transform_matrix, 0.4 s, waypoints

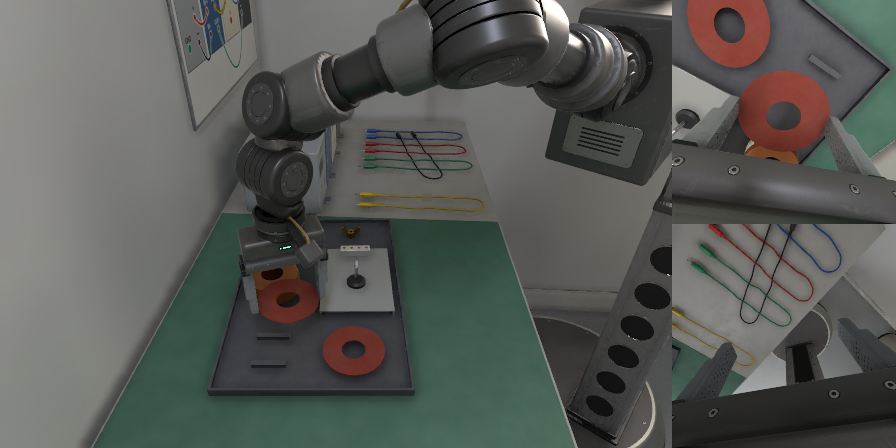R 457 -4 274, 0 0 -100, 0 -100 0, 110. L 272 719 91, 0 1 -100, 48 87 1, 91. Base. Camera -141 1035 565, 58 -59 -56, -73 -69 -3
right matrix: 1.000 0.000 0.000 0.457 0.000 -1.000 -0.001 -0.004 0.000 0.001 -1.000 0.274; gripper: 0.110
left matrix: -0.875 0.485 0.001 0.272 0.485 0.875 0.006 0.719 0.002 0.006 -1.000 0.091; gripper: 0.091
base: 0.000 0.000 0.000

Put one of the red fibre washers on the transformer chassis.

right matrix: 1.000 0.000 0.000 0.457 0.000 -1.000 0.000 -0.004 0.000 0.000 -1.000 0.274
left matrix: -0.820 0.573 0.003 0.270 0.573 0.820 -0.004 0.568 -0.005 -0.002 -1.000 0.086; gripper: 0.080
